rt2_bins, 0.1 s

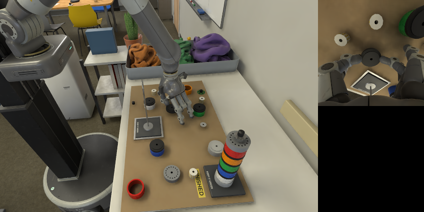R 617 -129 36, 2 -3 -100, 56 -82 4, 46, tips 0 -36 158, 30 97 175, 0 33 160, -30 96 175. Base. Camera 520 -766 626, 4 75 -67, 99 -10 -5

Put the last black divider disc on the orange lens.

0 125 127 135 128 129 142 203 128 128 128 128 128 128 128 128 128 128 128 128 128 128 128
